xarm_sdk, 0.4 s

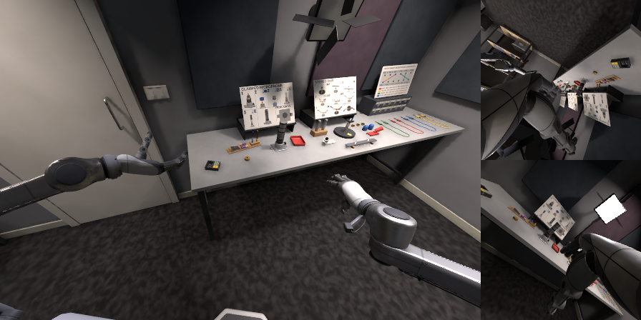R 563 -329 181, 48 -9 -88, 86 24 45, 104, tips 9 -10 133, 25 112 135, 6 113 135, -11 113 131. L 545 305 385, 98 -17 10, 8 81 58, 104, tips 9 10 133, 25 -112 135, 6 -113 135, -11 -113 131. Base. Camera 137 9 708, 75 8 -66, 11 -99 0
right.set_servo_cartesian([562.8, -329.1, 181.4, 153.0, 10.7, 99.8])
right.set_gripper_position(850)
right.move_thumb(8.7, -10.1, 133.0)
right.move_index(24.9, 112.4, 134.9)
right.move_middle(6.5, 112.8, 135.3)
right.move_ring(-11.4, 113.2, 131.3)
left.set_servo_cartesian([545.0, 305.4, 385.3, 80.6, 54.0, 72.8])
left.set_gripper_position(850)
left.move_thumb(8.8, 9.9, 133.1)
left.move_index(24.9, -112.4, 134.9)
left.move_middle(6.5, -112.6, 135.3)
left.move_ring(-11.4, -113.2, 131.3)
base.move(0.0, 0.0, 0.0)

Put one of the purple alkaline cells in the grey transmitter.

right.set_servo_cartesian([563.0, -329.1, 181.6, 153.0, 10.7, 99.8])
right.move_thumb(8.8, -9.9, 133.1)
right.move_index(24.9, 112.2, 134.9)
right.move_middle(6.5, 112.7, 135.4)
right.move_ring(-11.4, 113.0, 131.4)
left.set_servo_cartesian([548.2, 375.9, 291.9, 199.8, 59.9, 216.9])
left.move_middle(6.5, -112.5, 135.3)
